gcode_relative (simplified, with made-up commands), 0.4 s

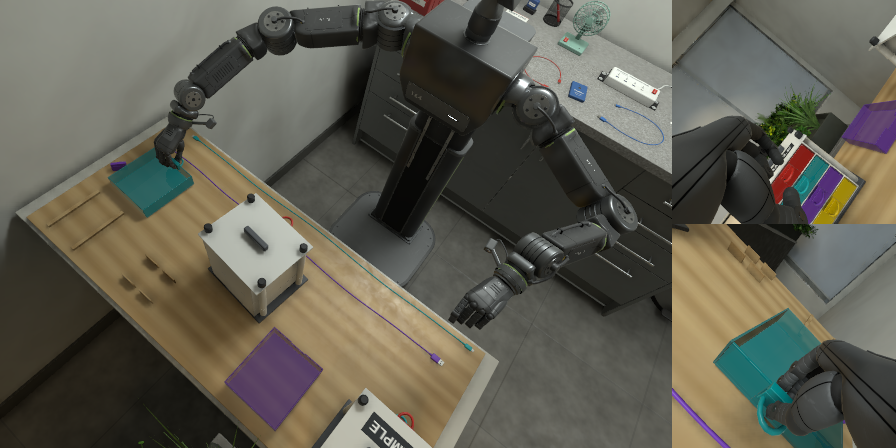R 625 -510 43, 9 1 -100, 99 9 9, 4, tips 14 32 104, 18 48 106, 3 48 105, -10 47 102, -23 44 91. L 604 331 257, 51 -3 -86, -81 31 -50, 15, tips 14 -20 90, 14 -59 92, 5 -36 62, -8 -34 55, -18 -33 50. Base. Camera 1008 206 1010, -47 -22 -85, -60 79 14

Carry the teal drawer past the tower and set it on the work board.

T1 G91 G1 X-0.3 Y-0.2 Z23.6 A0.8 B-5.7 C5.7 S0.0
T1 M100 (thumb) 0.0 -1.0 0.6
T1 M100 (index) -0.3 -1.0 -1.3
T1 M100 (ring) 0.0 0.9 0.0
T2 G91 G1 X0.1 Y-0.4 Z0.0
